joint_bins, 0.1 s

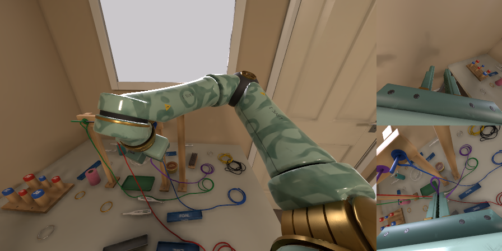R joints 128 36 -98 125 -143 132 98, 456 -188 305, 45 -35 -82, -83 -51 -23, 3. L joints 134 109 -101 120 -131 62 8, 471 554 347, 89 16 -42, 17 -99 -1, 24. Torso joints 285. Base. Head -42 26. Camera 156 -62 552, 66 -61 -44, -67 -74 0

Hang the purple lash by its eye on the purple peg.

142 108 114 119 130 127 120 0 128 128 129 128 128 129 128 56 127 128 128 128 128 128
